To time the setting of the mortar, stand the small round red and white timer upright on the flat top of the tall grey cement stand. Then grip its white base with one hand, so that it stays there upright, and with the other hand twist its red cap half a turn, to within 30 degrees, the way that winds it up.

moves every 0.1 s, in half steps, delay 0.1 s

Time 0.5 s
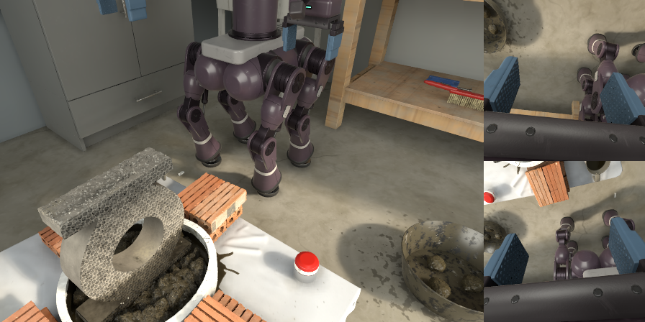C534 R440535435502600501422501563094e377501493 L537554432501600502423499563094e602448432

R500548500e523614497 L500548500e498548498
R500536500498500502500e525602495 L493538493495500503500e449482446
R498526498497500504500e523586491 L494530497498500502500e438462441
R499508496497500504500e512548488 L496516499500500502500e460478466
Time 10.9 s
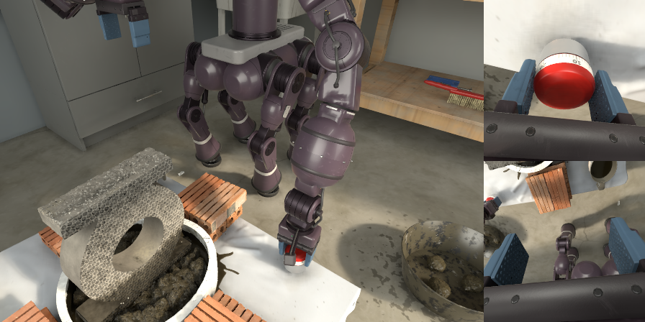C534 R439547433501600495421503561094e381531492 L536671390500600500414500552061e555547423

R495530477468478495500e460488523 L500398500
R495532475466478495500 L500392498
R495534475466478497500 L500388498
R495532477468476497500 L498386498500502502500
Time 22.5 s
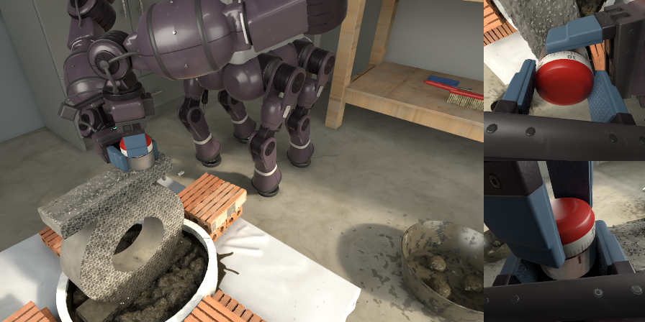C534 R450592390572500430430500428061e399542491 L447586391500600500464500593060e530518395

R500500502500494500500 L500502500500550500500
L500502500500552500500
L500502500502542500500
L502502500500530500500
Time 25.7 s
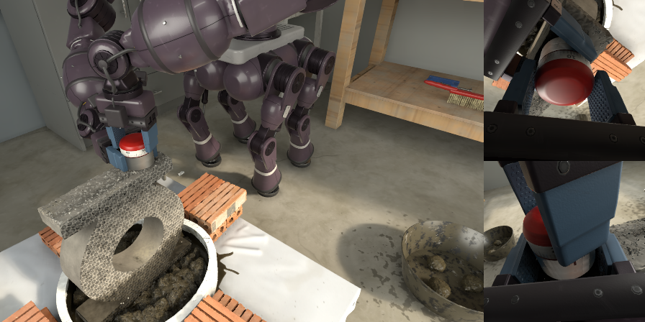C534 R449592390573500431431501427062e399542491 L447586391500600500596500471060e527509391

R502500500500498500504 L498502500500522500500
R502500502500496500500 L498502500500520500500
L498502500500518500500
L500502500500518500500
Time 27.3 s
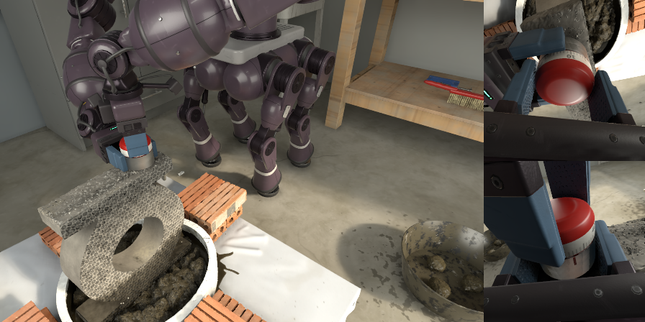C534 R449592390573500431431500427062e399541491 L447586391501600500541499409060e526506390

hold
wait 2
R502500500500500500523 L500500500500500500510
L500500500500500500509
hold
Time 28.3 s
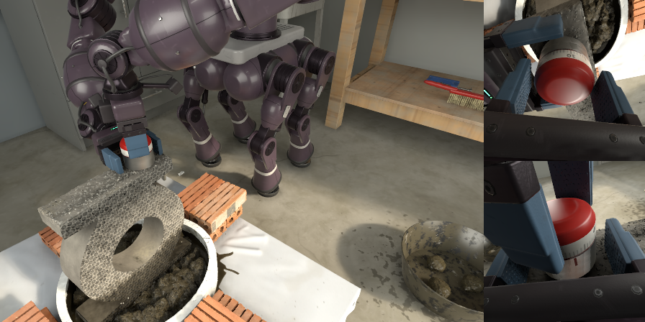C534 R449592391573500432432500427084e398542491 L447585391501600500541500409069e526505390

R456494538 L498446500
R451492548 L500434500500500500500
R444490551 L498426500
R447490549 L500426500
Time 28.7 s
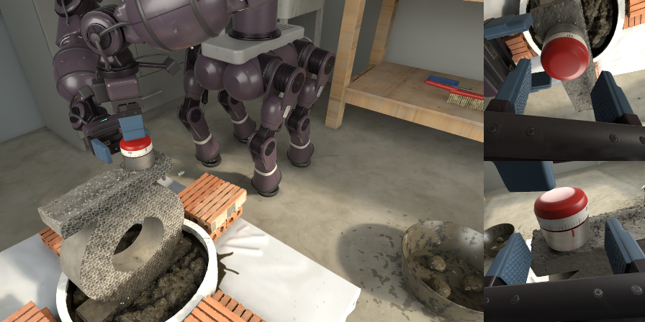C534 R441591399573500431431500427084e387542498 L447574391500600500541500409069e528501389

R454492542 L500438500
R465494533 L500452500
R479496519 L500474500
hold
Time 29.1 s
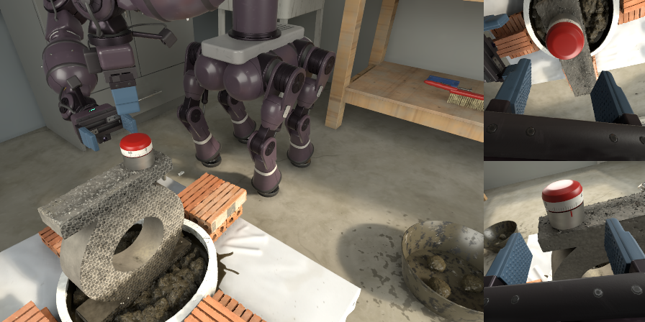C534 R432589407573501431431500427084e376541507 L447562391500600500541500409069e530495388

hold
hold
hold
hold
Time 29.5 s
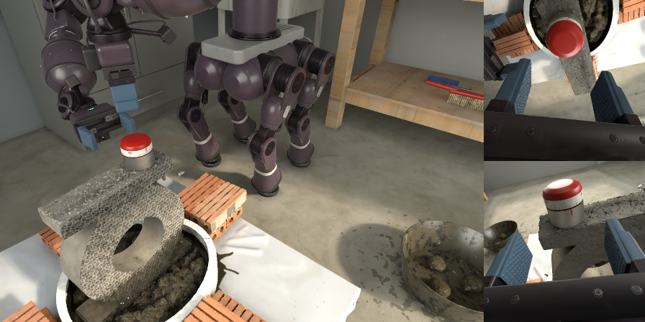C534 R431589407573500432432500427084e375540508 L447562391500600500541500409069e530494388

R500500500
hold
hold
hold
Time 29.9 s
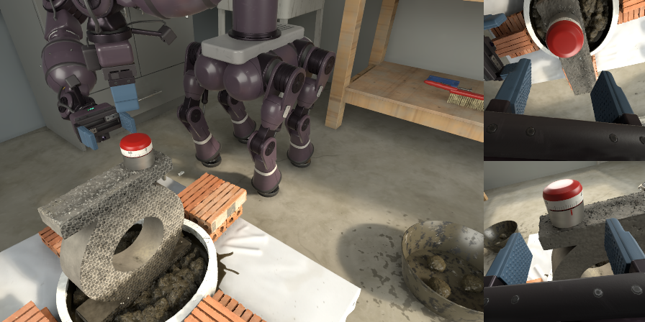C534 R431589407573500432432500427084e375540507 L447562391500600500541500409069e530494388

hold
hold
hold
hold
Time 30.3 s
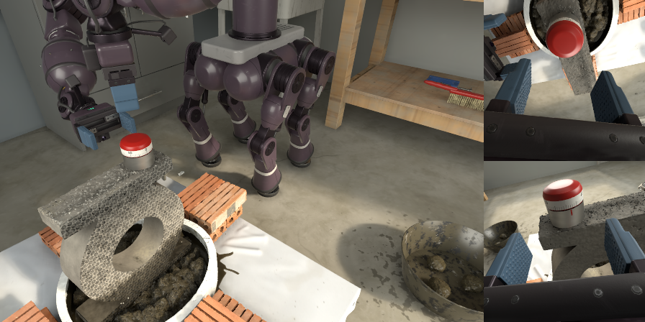C534 R431589407573500432432500427084e375540507 L447562391500600500541500409069e530494388

done
